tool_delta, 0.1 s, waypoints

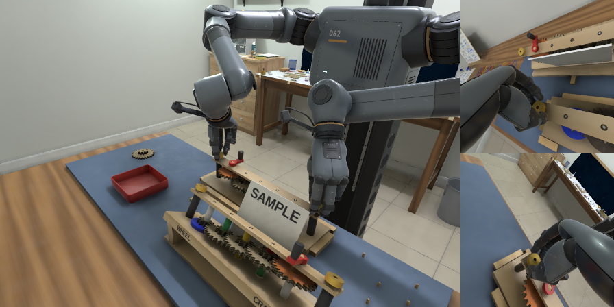R -21 348 691, 1 100 0, 30 0 95, 22, tips 17 26 124, 25 65 125, 6 64 124, -14 43 56. L 188 348 462, -1 100 1, 6 -1 100, 22, tips 16 -27 124, 25 -65 124, 6 -65 125, -14 -42 56. Camera 1260, 1 45 89, 100 -3 0

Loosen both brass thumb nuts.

R501502498500500550505t500497500i501504500m500505500r500500501 L498499500500500550506t501504500i501495500m500496499r500500501
